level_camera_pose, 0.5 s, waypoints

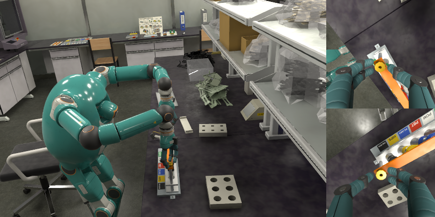R -32 727 1026, 1 100 0, 47 0 88, 31, tips 0 -25 146, 12 23 147, -12 24 147. L -32 729 1380, 0 100 0, 84 0 -54, 30, tips 0 24 145, 12 -23 147, -12 -23 147. Base. Camera 1702, -3 42 91, 100 8 0
R492682506501600500547500588031t500500500i500500500m500500500 L492682595500600500584500446030t500500500i500500500m500500500 B500500500

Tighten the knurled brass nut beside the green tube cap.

R493682506500600501449500586031t500501500i500499500 L492682595500600500587500549030
